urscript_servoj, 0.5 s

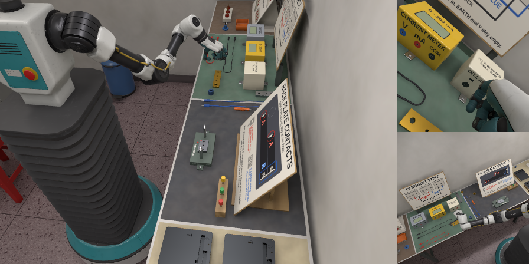R joints 30 25 70 -15 -91 73, 494 -533 108, 0 -2 -100, 8 -100 2, 28, tips 16 17 106, 16 76 107, 6 44 75, -10 40 67, -22 39 60. Torso joints 394. Base. Camera -749 -688 877, 69 15 -71, 16 -99 -5
servoj([0.5184, 0.4343, 1.2271, -0.2640, -1.5808, 1.2815])
rq_move(181)
set_thumb([0.016, 0.017, 0.106])
set_index([0.016, 0.076, 0.107])
set_middle([0.006, 0.044, 0.075])
set_ring([-0.010, 0.040, 0.067])
set_little([-0.022, 0.039, 0.060])
set_torso([0.394])
set_base([0.000, 0.000, 0.0000])

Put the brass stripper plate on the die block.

servoj([0.5416, 0.3921, 0.9780, -0.3043, -1.4112, 1.4087])
set_little([-0.021, 0.039, 0.060])
